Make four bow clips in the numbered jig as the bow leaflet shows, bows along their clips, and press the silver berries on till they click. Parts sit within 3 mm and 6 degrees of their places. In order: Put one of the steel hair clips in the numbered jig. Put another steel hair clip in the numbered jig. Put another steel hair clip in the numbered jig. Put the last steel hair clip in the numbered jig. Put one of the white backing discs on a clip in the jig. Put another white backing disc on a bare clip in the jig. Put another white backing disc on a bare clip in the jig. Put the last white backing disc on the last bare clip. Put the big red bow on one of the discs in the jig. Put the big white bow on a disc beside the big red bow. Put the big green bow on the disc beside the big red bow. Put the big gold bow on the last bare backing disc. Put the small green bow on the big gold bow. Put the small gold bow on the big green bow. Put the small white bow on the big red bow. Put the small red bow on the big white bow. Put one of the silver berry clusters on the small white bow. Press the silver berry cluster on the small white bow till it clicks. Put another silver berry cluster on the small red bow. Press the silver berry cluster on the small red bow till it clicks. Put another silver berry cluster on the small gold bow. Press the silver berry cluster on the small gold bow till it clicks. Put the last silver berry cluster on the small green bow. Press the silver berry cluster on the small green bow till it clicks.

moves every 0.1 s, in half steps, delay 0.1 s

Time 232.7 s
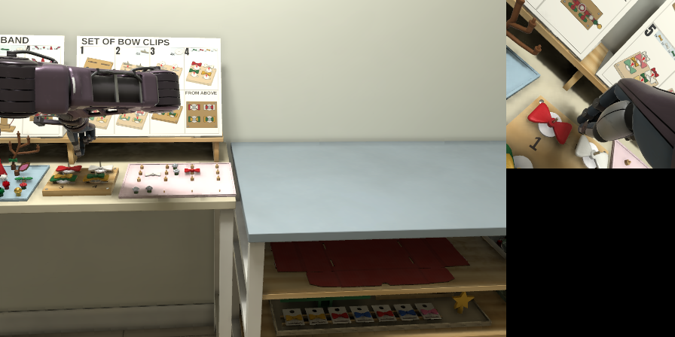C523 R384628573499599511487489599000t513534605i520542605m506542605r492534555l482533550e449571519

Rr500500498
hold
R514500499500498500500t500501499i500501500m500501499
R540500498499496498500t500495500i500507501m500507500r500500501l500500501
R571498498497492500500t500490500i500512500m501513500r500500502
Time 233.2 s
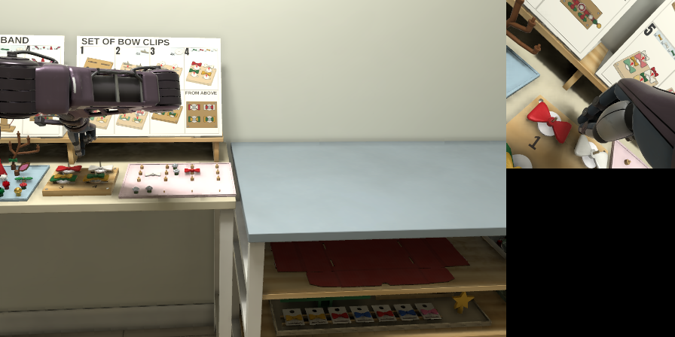C523 R386629573498599511486489598000t513534604i520543605m506543605r492534553l482533548e451571517

R594498501497490500500t500489500i500514500m500512500
R608498499496486498500i500508500l500500501e555460434
R611498499496484498500
R611498499493482498500
R611500499493482498500
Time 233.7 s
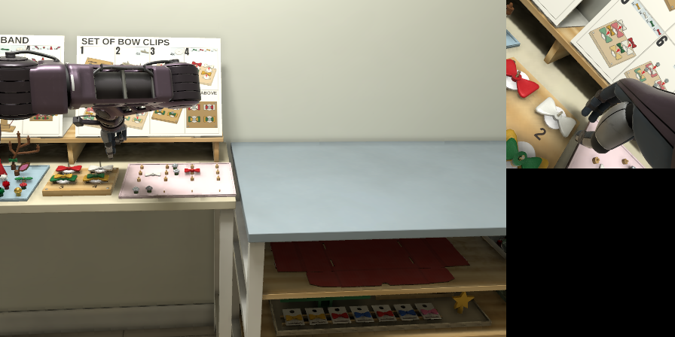C523 R411628573499600508475492597020t513523604i520556606m506556605r492534555l482533550e464562502

R611498499493482498500
R612498498496482498500
R612496501496482498500e513488469
R611498499496482498500
R602500499496484498500
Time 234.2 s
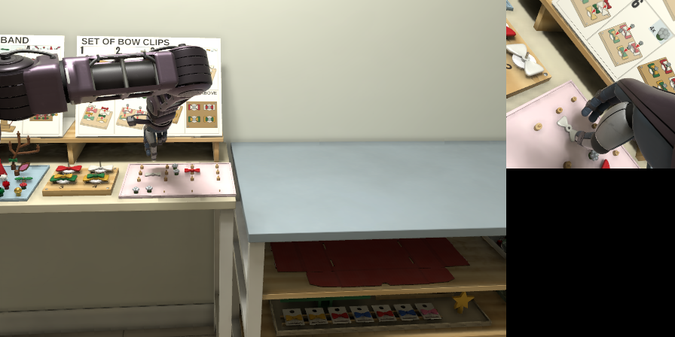C523 R439628573499600503461497592020t513523604i520556606m506556605r492534555l482533550e468557494

R597498498496486498500
R580498499497488500500
R561498499499492498500
R536500499
R514498499499498498500
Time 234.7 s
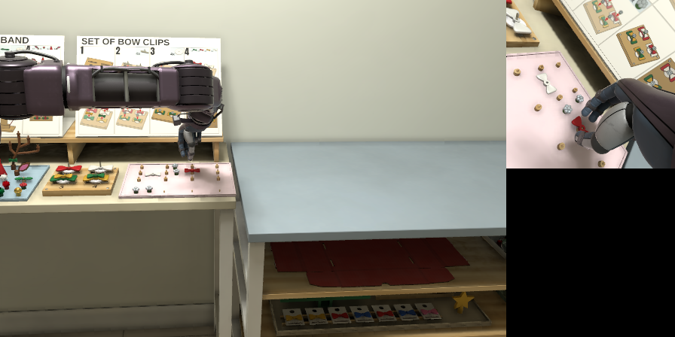C523 R460628573500600500453499588020t513523604i520556606m506556605r492534555l482533550e468563492

hold
hold
hold
Rt500498501i500503501m500499500
Rt500490502i499512502m499491493
Rt499479502i496523501m499484479
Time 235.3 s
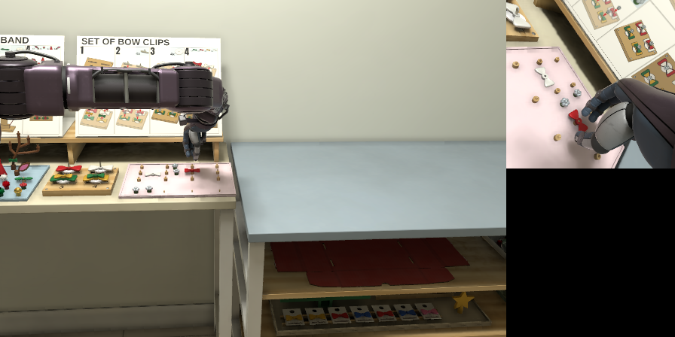C523 R461628573500600500452500588022t513521605i520558606m506555605r492534555l482533550e468563492

Rt500472499i496527498m499485467
Rt500477497i494520496m501492469
Rm501497480
hold
Rm500499496
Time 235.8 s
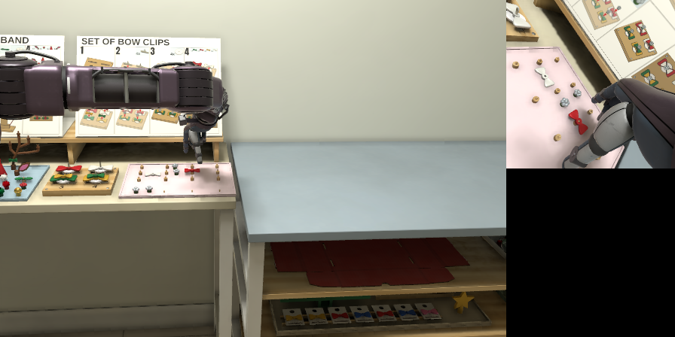C523 R461628573500600500452500588059t512491604i513588604m505537565r492534555l482533550e468563492

Rt500501501i499498501
R494500499t500508500i499491498
R488504502502502499500t500511496i500489495
R481506502502504499500t500512494i500487488
R478506502500506500500i501489488
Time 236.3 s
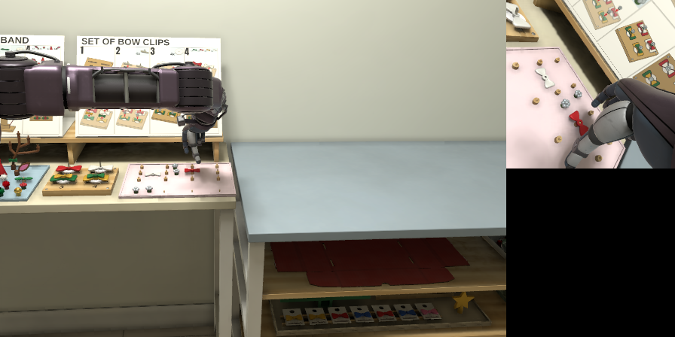C523 R460629574500600500453500588040t511503602i513574599m505537562r492534555l482533550e468563492

R476508502499506498500i501490492
R474510503499508498500i501490497e498490507
R467514504500510497500t499495490i501488500e496484511
R464512504502512499500t499502487i500495500
R463514505502512499500t501509491i501495500
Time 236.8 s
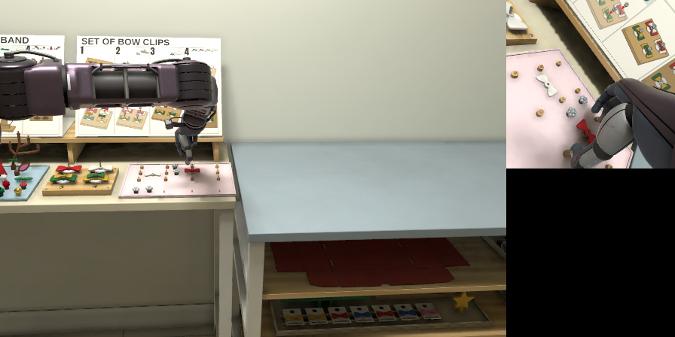C523 R453632574501600500460501592028t513507596i514558592m505537562r492534555l482533550e467560494

R463516505500514500500t501510495
R463514505499514498500t501509498
R463514505499514498500e493494514
R464514504500514497500t500504499i501494498m500500499r500500499l501500499
R467512504500514497500t500503500i499500500m501500500r500500501l501500500
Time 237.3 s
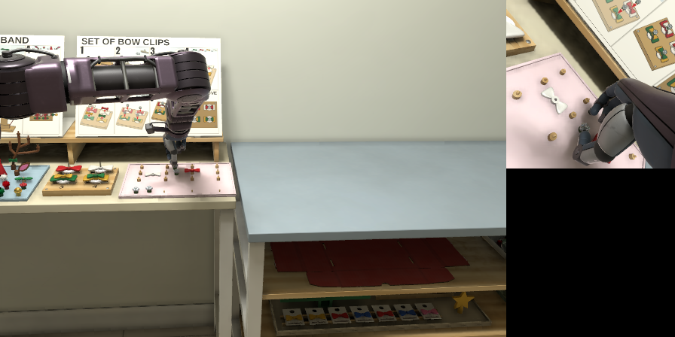C523 R444636576502600499471501596014t514519591i515555591m505537562r492534555l482533550e465559499

R470510504502512499500t500503500m500500501
R471512503500510500500t501504499i500498500m500501500r499500500
R473512502500508500500t500499500i500501501m499500500
R476508502499506498500t501501500i500501500r499500500
R478508502499506498500r500500501
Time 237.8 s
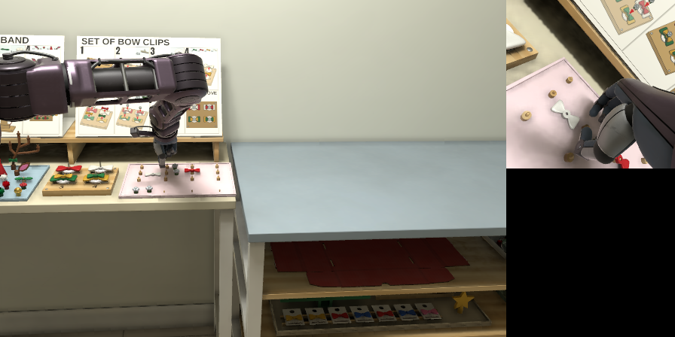C523 R438639577503600499479502598011t514522590i515555592m505537562r491534555l482533550e464561501

R481506502t500501500
R484504503502504499500
R486504501
R490502500500502500500
R494500499
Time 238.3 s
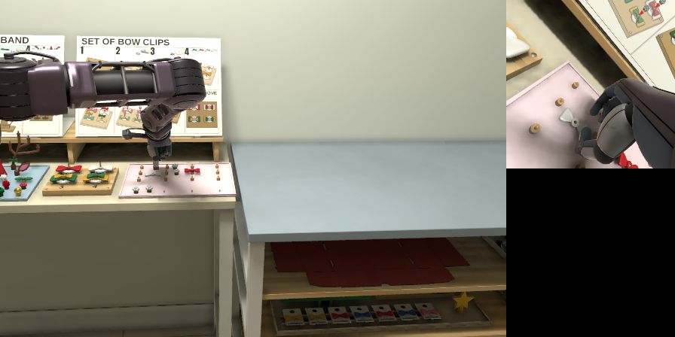C523 R435640577503600499482502598010t514523590i515556591m505536562r491534556l482533550e463563503

hold
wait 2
R497510500503508503500
R497518500504514507500
R497524497
R499518498501504502500
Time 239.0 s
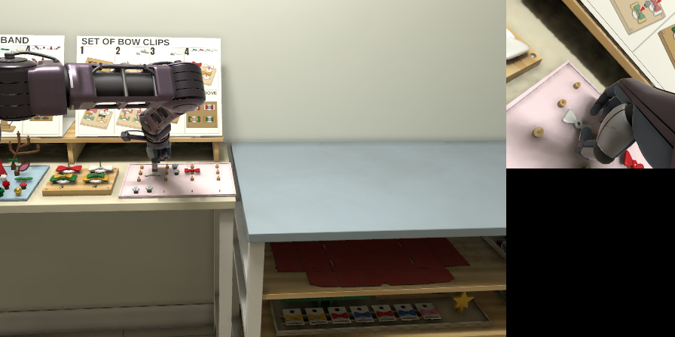C523 R434643577500600500487500599010t514523590i515556591m505536562r491534556l482533550e463566502

R496514498
R497510500
R497506500
hold
hold
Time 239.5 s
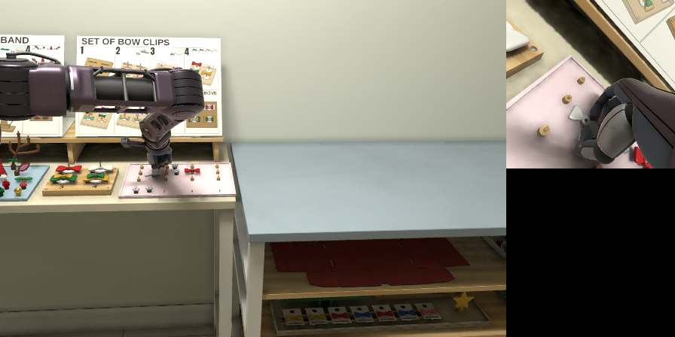C523 R434646577500600500488500599010t514523590i515556591m505536562r491534556l482533550e463568502

R499498498
hold
hold
Rt500505500i500495500m501500500
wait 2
Ri500495500
Rt500501500
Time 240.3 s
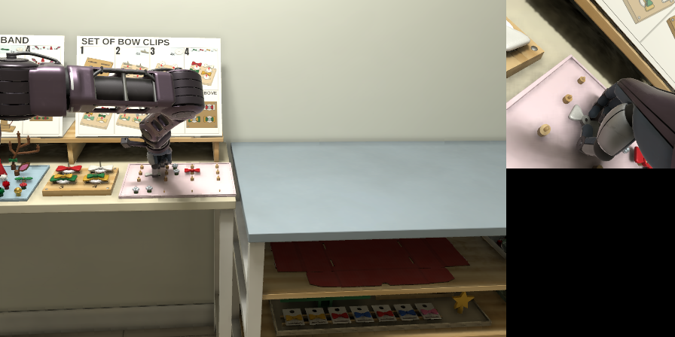C523 R434646577500600500488500599003t514528590i515551591m506536562r491534556l482533550e463568502

Rt500501500i500495500
Rt500496500i501495500
Rt500499500i500499500
Rt500502499i500499499m500500499r500500498l500500499
Rm500500498
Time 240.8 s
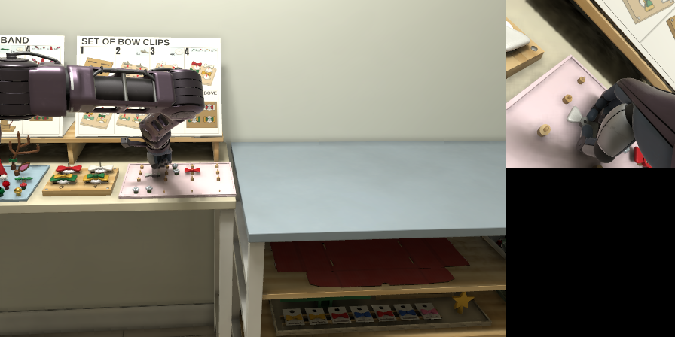C523 R434646577500600500488500599002t514526591i516546592m506536562r491534556l482533550e463568502

R497498500t500503499i500498499m500500497r500500497l500500498
R497488500
R497478500r500501498l500501498
R499472498m500500499
R499472498
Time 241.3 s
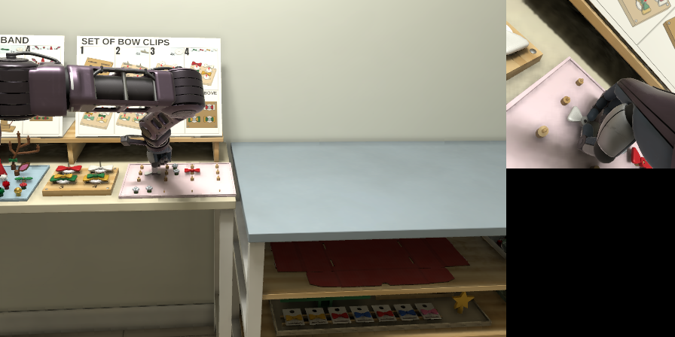C523 R434643577500600500488500599001t514527590i515546592m506537559r492534552l482533547e463566502

R499482498
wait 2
R497498500
hold
R489492499
R475480498e498490504
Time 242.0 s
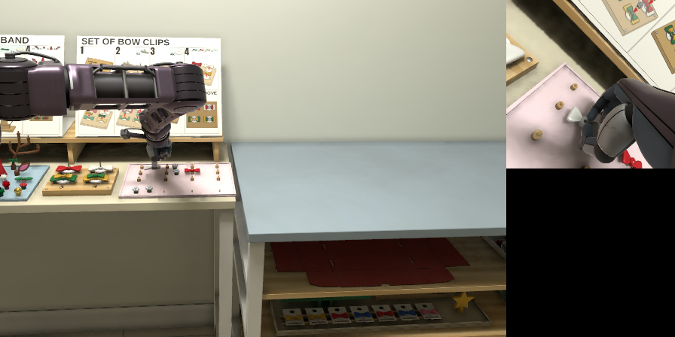C523 R434640577500600500488500599001t514527591i515546592m506537559r492534552l482534547e464565501

R451472497503500500500e498490504
R422476494503502500500e491502515
R403486492504502502500e487516521
R393486492504502502500e480520529
R393486492504502502500e474520537
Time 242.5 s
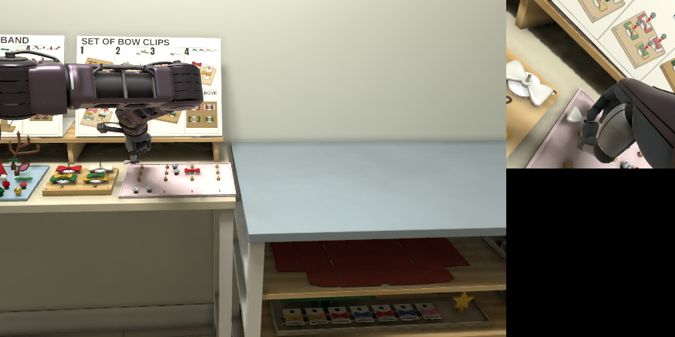C523 R416635576499600503489497599001t514527591i516546592m506537559r492534552l482534547e461566506

R391488491504504502500e469522541
R391488491505504503500e461522547
R393486492505502503500e455520550
R397488491504502502500e451518551
R408490493504502502500e450518546
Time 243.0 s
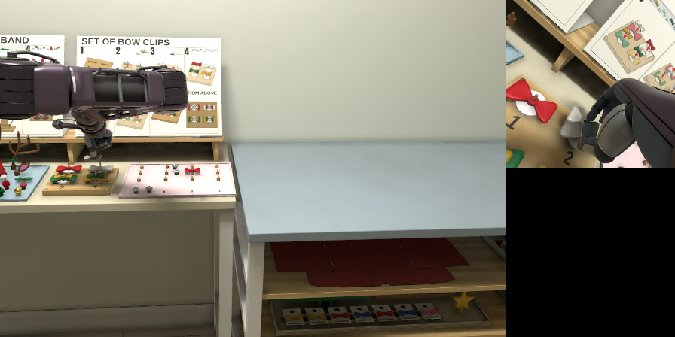C523 R389632574497600507492493599001t514527591i516546592m506537559r492534552l482534547e451571517

R427494493e458512537
R449498495
R469502497
hold
hold
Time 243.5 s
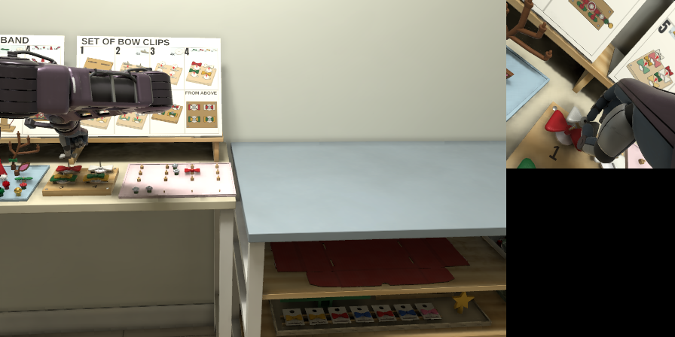C523 R378632573496600508493492599001t514527591i516546592m506537559r492534552l482534547e443574523

hold
hold
hold
hold
R499500498
hold
hold
R497500500
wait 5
R497512497501500502500
R497522497501500504500
R499522498
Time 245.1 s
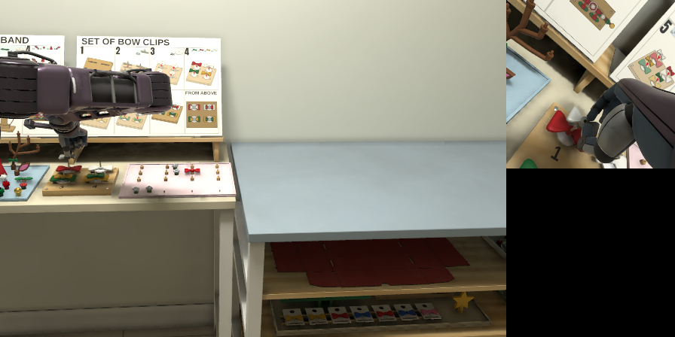C523 R378634572495600508493492599001t514527591i516546592m506537559r492534552l482534547e444576523

R500512503501502502500
R500508503
R500506503
R498506501
R497504500
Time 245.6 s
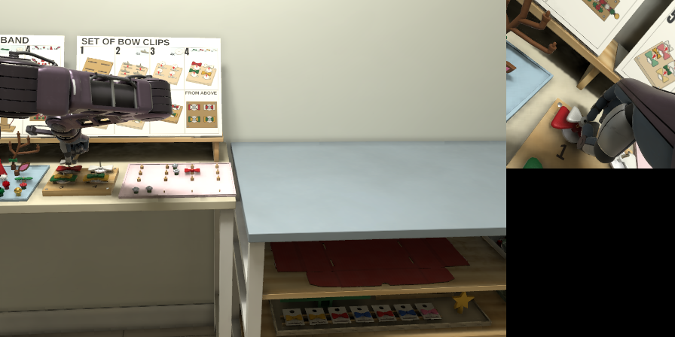C523 R378637573494599508494491599001t514527591i516546592m506537559r492534552l482534547e444577522

hold
hold
hold
R499508498500498500500
R497518497
R499516498
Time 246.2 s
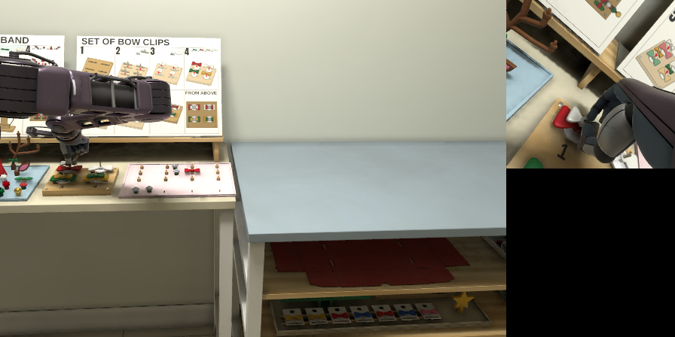C523 R378638573494599508493491599001t514527591i516546592m506537559r492534552l482534547e443579522

R497506500
hold
hold
hold
Rt500501500i500499500
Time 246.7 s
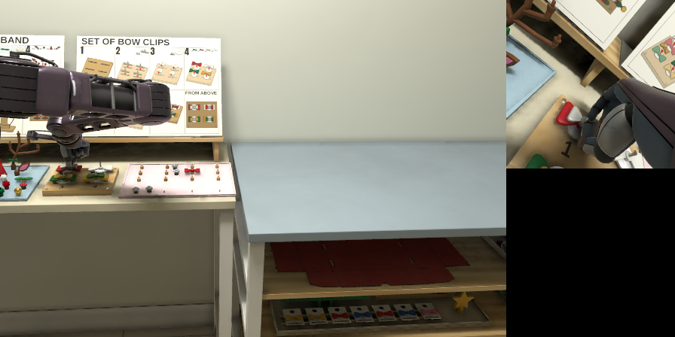C523 R378640573494599508493491599001t514528590i515546592m506537559r492534552l482534547e443579522

Rt500500501i500499500
Rt500498500i500502500
Rt500495501i500505500
Rt500494500i499509500m500500501r500500501l500500501
Rt500498500i499506500m500500502r500500502
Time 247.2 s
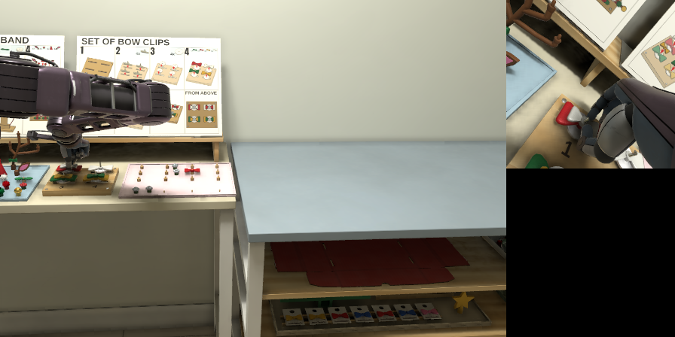C523 R378640573494599508493491599006t514525591i515550592m506537559r492534552l482534547e443579522

Rt500501499m500500503r500499502l500500501
Rr500500502l500500501
Rl500500501
Rm499500501r500500501
Rl501500501
Rm500500501
hold
R497498500l500499501
R497488500
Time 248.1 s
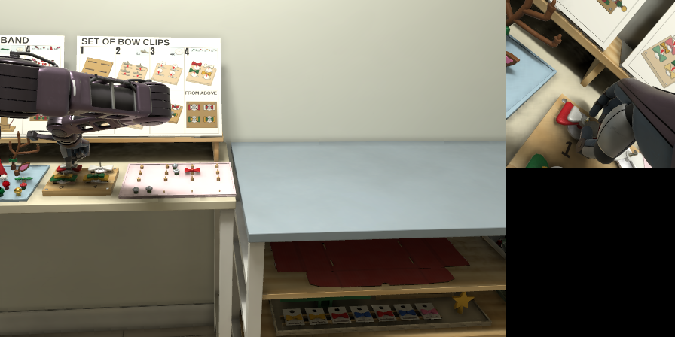C523 R378640573494599508493491599008t514525590i515554592m505536562r492534555l482534549e443579522

R497478500
R499474498
R499478498
R499486498
hold
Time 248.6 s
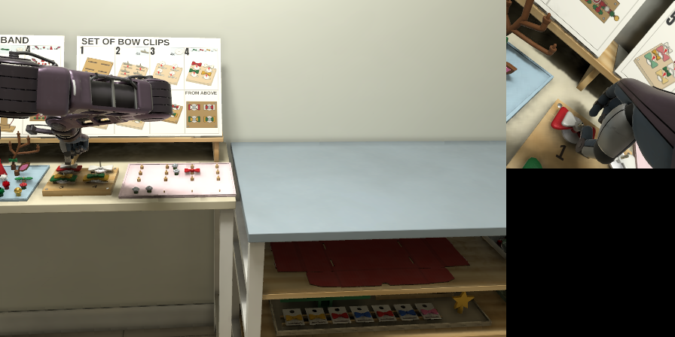C523 R378635573494599509493491599008t514525590i515554592m506536562r492534555l482533550e444577522

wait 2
Rt501499501i500501501
Rt501495507i499508508m499501510
Rt500482513i500521513m498511528
Rt499473512i504529510m499537539
Rt500473506i505522504m500548531
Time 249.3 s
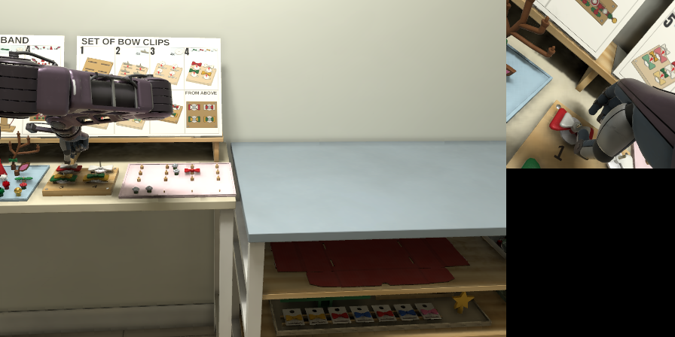C523 R378635573494599508493491599029t515513601i514570604m504541583r492534555l482533550e444577522

Rt498482501i505510500m502536515
Ri503505499m502521502
Rt499497499m501509499
hold
hold
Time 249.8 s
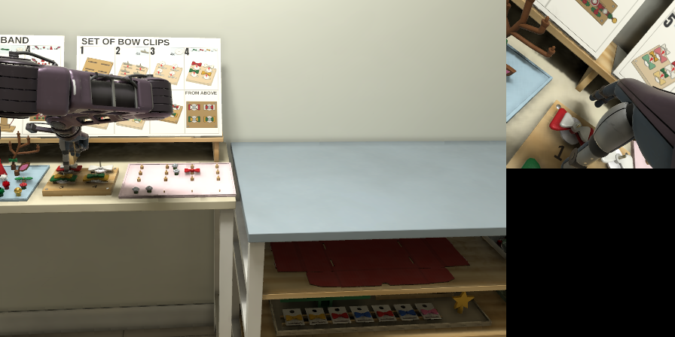C523 R378635573494599508493491599081t513490603i520589604m506588606r492534555l482533550e444577522

Rt500499500m500501500
hold
Rt500502501i500499501m500499500
R504492502t500516501i500488501m500488500
R514482501t500511501e510480497
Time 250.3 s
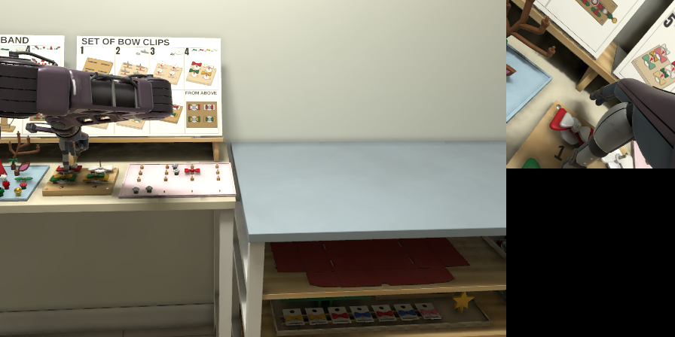C523 R378634573494599508493491599079t513494604i520585606m506586605r492534555l482533550e444576522

R537482504t500512500i500489500m500488500e524474485
R561492504499500498500t500510500i500490500m500488500
R578500506t500512500i500489500m500488500
R583504507496500498500t500513500i500489500m500488500
R586504507t500511500i500489500m500488500
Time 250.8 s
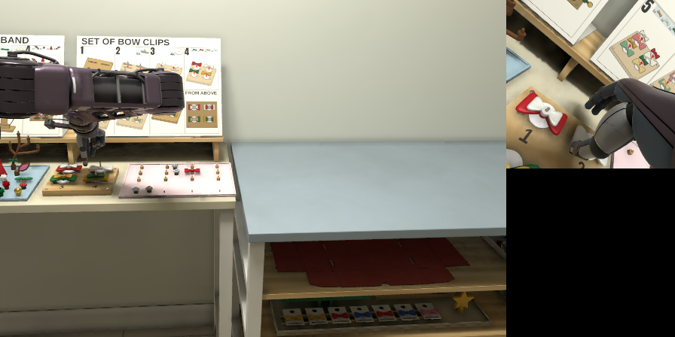C523 R394633574495600507493492599040t513513605i520566606m506566605r492534555l482533550e453571514

R587504508497498497500t500507500i500495500m500495500e537476460
R587504508497498497500t500507499i500495499m500496499e532472463
R586504507t500504500i500496500m500496500
R586504507497500497500t501508498i500494499m500495499l500500499
R587504508497500497500t502518494i499489497m499490496r500500498l501500498
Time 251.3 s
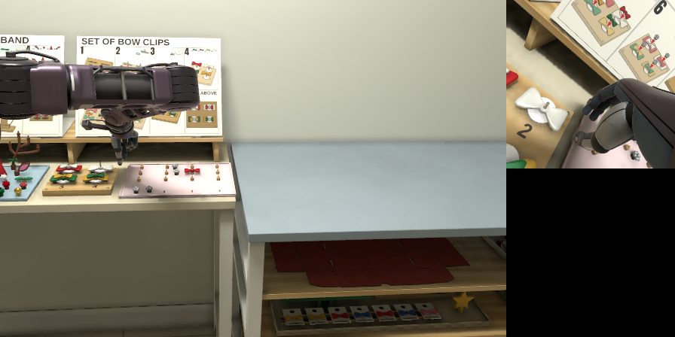C523 R416634577496600505491495599020t513524604i520557605m506556605r492534555l482533550e461566505

R587504508495500497500t500505499i500497499m500497499r499500500l501500500
R587504508t499493502i500503501m500503501r500500501l500500501
R587504508497500497500
R589504507497498497500e507474489
R586504507m500501501
